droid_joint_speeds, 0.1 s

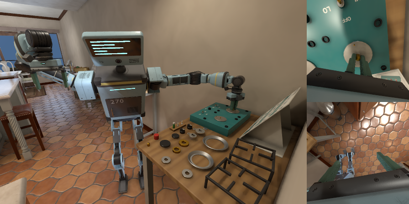R joints 8 124 58 107 -49 107 -134, 375 -324 1196, 0 0 -100, 0 -100 0, 110. L joints 77 94 -47 56 92 -92 -39, 313 794 924, 0 0 -100, 3 100 0, 14. Torso joints 378. Base. Camera 1112 23 1343, -92 19 -35, 21 98 -2

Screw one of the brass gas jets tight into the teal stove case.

[0.00, 0.00, 0.00, 0.00, 0.00, 0.00, 0.00, 0.00, -0.12, 0.16, -0.10, 0.15, 0.25, 0.21, -2.11, 1.00, 0.000, 0.000, 0.000, 0.00]
